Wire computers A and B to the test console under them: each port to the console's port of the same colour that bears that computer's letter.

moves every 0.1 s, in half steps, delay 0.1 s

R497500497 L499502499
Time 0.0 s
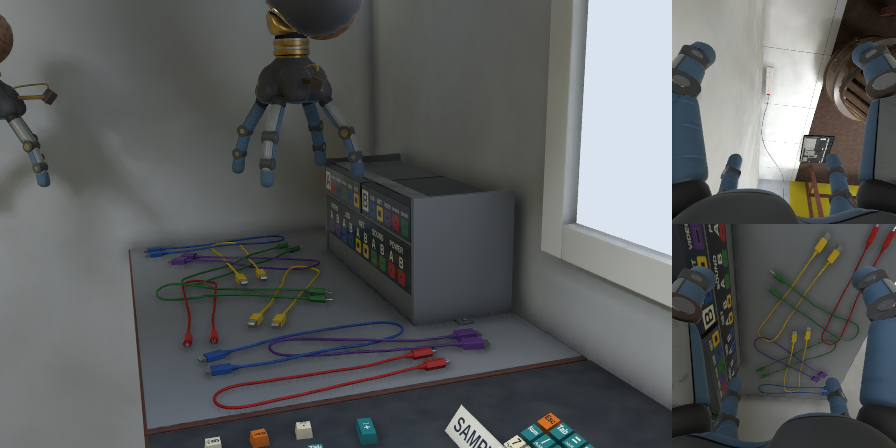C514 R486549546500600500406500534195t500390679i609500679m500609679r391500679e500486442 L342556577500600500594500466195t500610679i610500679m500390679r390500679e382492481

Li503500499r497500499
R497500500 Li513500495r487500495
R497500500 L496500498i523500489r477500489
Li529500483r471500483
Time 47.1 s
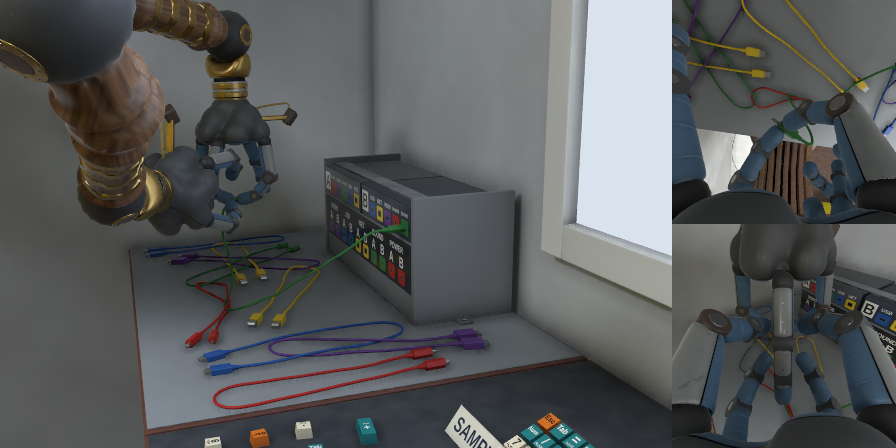C514 R455556532527518595565570469050t500465679i535500679m500535679r465500679e459496371 L460566550500600500596500473007t500512662i631500669m500486663r378500674e407476458

R506526527t500505500i495500500m500495500r505500500
R504532518t500505500i495500500m500495500r505500500
R504532516t500505500i494500500m500495500r505500500
R504524513t500505500i494500500m500494500r505500500
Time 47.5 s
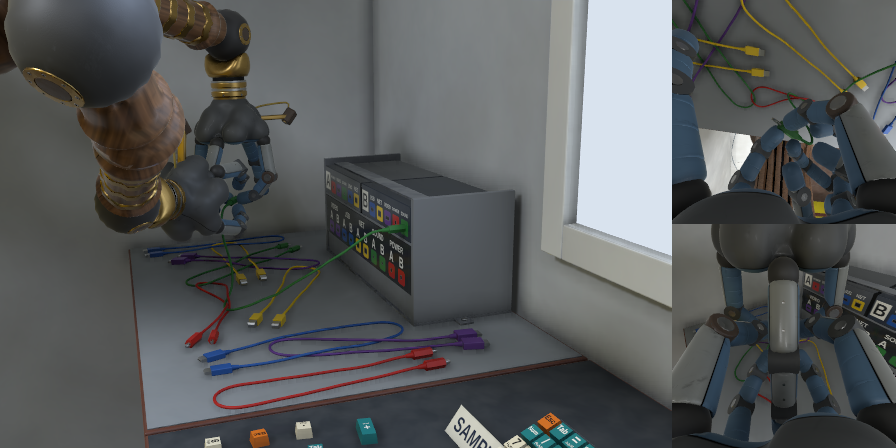C514 R456561538527517595565570469039t500471679i530500679m500530679r470500679e461500380 L459566549500600500596500473007t500513662i624500673m500486662r377500674e407476458

R501514507t500505500i494500500m500494500r505500500
R500508503t500505500i494500500m500494500r506500500
Rt500505500i494500500m500494500r506500500
R500500497t500505500i494500500m500494500r506500500 L499498496
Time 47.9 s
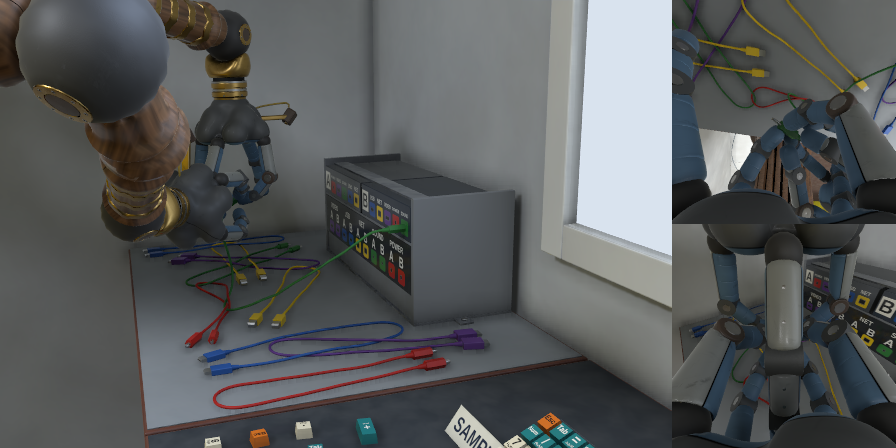C514 R457564541527517595565570469025t500478679i522500679m500522679r477500679e461504383 L459566549500600500596500473007t500513662i624500673m500486662r377500674e407476458

R500498497t500505500i494500500m500494500r506500500
R500498497t500505500i494500499m500494499r506500499 L500498497
R499498499t500505500i493500499m500493499r506500499 L499498499
R500498500t500505500i494500500m500494500r506500500 L499498499
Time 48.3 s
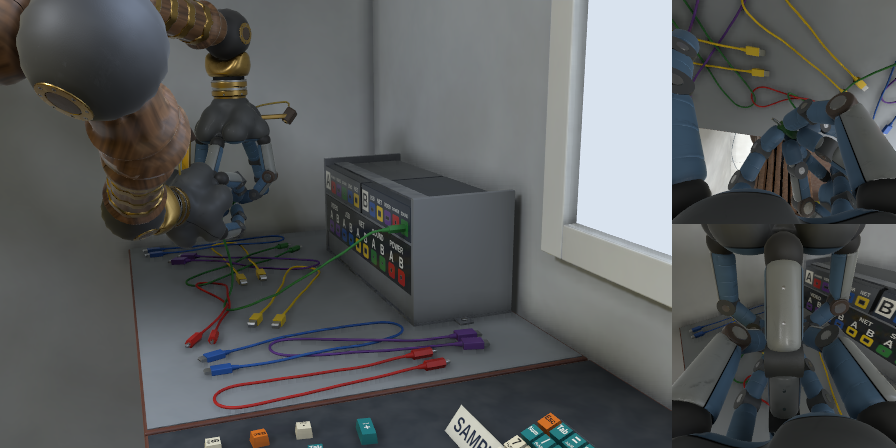C514 R457564541527517595565570469012t500484679i515500679m500515679r484500679e461503383 L460565549500600500596500473007t500513662i624500673m500486662r377500674e407476458

R501498501t500505500i495500500m500495500r505500500 L500498497
R501498501t500500499i500500499m500494500r501500500 L499498496t500499499m500502499
R500500503t500504498i493500497m500494497r506500497 L499498496t500499500m499500500
R499500501t500508496i487500494m500488493r512500494 L499498496t500501500m499499500
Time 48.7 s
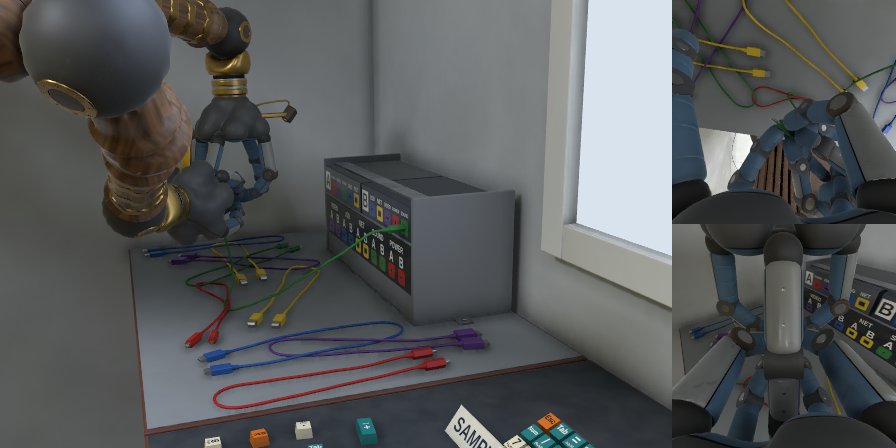C514 R458563542527517595565570469006t500487679i513500680m500512681r487500680e462503384 L460565550500600500596500473007t500513662i624500673m501486663r377500674e407476458

R500498500t500513494i482500490m500483489r517500490 L499498496t500502500m499498500
Rt500508496i488500493m500488493r512500493 L499498496t500503500m500497500
R500498497 L499498496t500506500i505500497m500495500r495500497
L500492500i513500492r486500492
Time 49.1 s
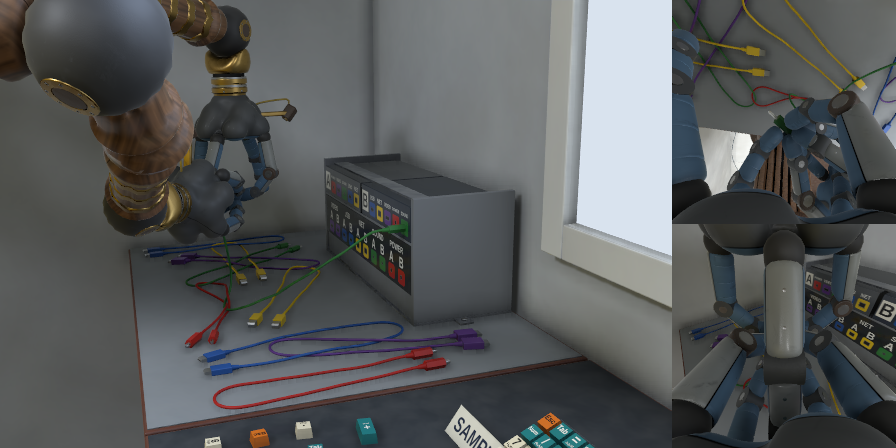C514 R458563542527517595565570469001t500489679i510500679m501510679r488500679e462502384 L460564549500600500596500473012t500515662i624500673m500483663r377500674e407475458

L501482507t500504500i515500490r482500489
L504470516i514500490r485500489e523478530
L505460520i510500492r491500493
Rt500509495i486500492m499486492r514500492 L507446524r491500493
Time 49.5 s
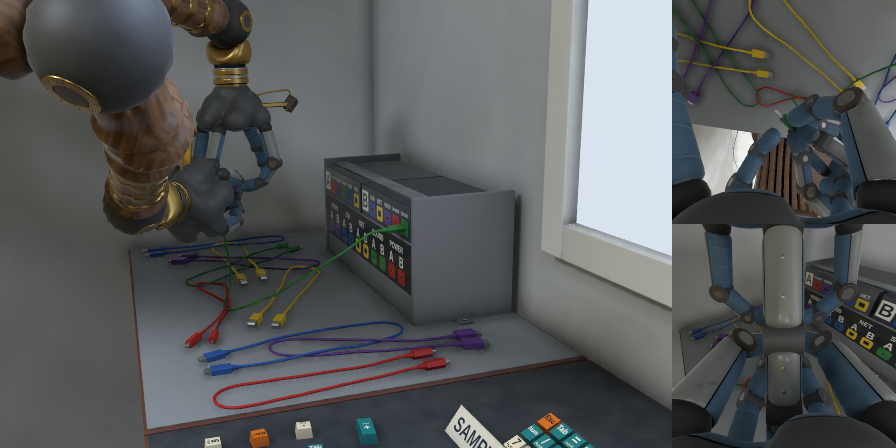C514 R458563542527518595564570468001t500489679i510500679m501510679r488500679e462502384 L460559552500600500596500473020t500520662i640500662m500480663r363500666e408473459

Rm499485491r515500491 L506432530i504500497
L499422534e530454549
L482414536i501500499r496500496e523448542
L465416533e519454537
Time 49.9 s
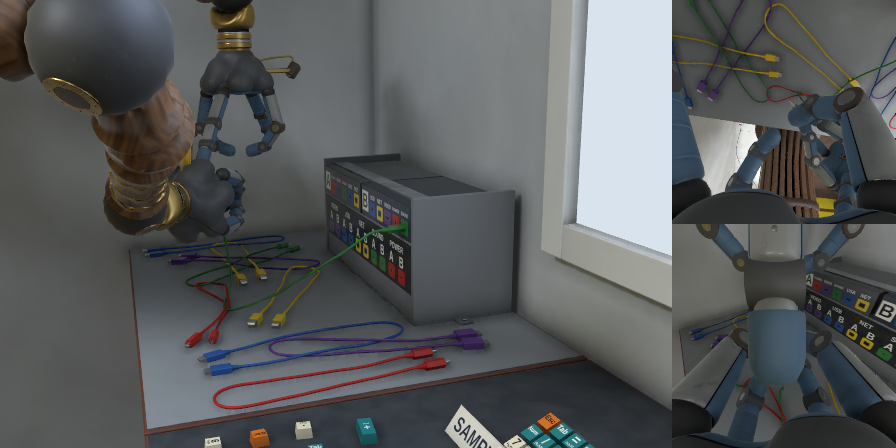C514 R458562542527517595565570469001t500489679i510501679m500510679r488500679e462502384 L461544560500600500596500473021t500520663i646500658m500480663r356500659e411465464

L456430526e515460533
R499500496 L460448516e512468527
L471464511e512480524
L483478505e515488527
